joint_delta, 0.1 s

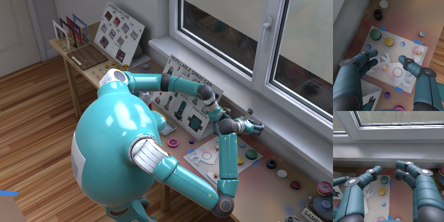R joints 50 48 -15 128 38 -81 125, 553 -166 307, 81 29 -51, 34 -94 0, 30, tips 0 -24 146, 12 23 146, -12 23 147. L joints 69 29 -45 107 53 -87 109, 485 -43 173, 32 -39 -87, -82 -57 -5, 46, tips 0 32 145, 12 -31 146, -12 -32 146. Torso joints 465. Base. Camera -293 -1191 1562, 28 68 -68, 92 -39 -1

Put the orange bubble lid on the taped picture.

R500500499500499499500501t500500500i500500500m500500500 L503556552561581452512502t500502500i500499500m500499500 B500500500
